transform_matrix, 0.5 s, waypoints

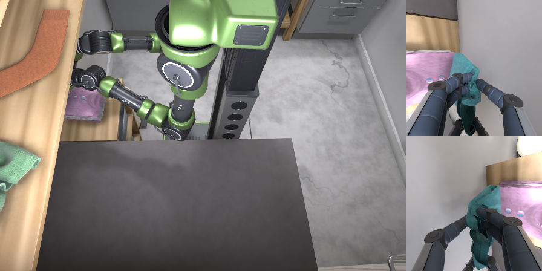R 611 -79 230, 64 8 -77, -77 2 -64, 5, tips 0 -11 144, 12 11 146, -12 11 146. L 613 38 231, 62 -12 -77, 77 -4 63, 3, tips 0 10 144, 12 -9 146, -12 -10 146. Base. Camera 87 666 1186, -7 -42 -91, -100 1 7
right matrix: 0.032 -0.772 0.635 0.611 -0.997 0.020 0.076 -0.079 -0.071 -0.636 -0.769 0.230; gripper: 0.005; thumb: 0.000 -0.011 0.144; index: 0.012 0.011 0.146; middle: -0.012 0.011 0.146
left matrix: 0.107 0.774 0.624 0.613 0.992 -0.040 -0.120 0.038 -0.068 0.632 -0.772 0.231; gripper: 0.003; thumb: 0.000 0.010 0.144; index: 0.012 -0.009 0.146; middle: -0.012 -0.010 0.146
base: 0.000 0.000 0.000

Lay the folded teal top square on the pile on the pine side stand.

right matrix: 0.037 -0.828 0.559 0.525 -0.997 0.010 0.081 -0.078 -0.073 -0.560 -0.825 0.138; gripper: 0.001; thumb: 0.000 -0.010 0.144; index: 0.012 0.009 0.145; middle: -0.012 0.009 0.145
left matrix: 0.108 0.828 0.550 0.527 0.991 -0.047 -0.123 0.040 -0.076 0.558 -0.826 0.139; gripper: 0.001; thumb: 0.000 0.008 0.144; middle: -0.012 -0.009 0.145
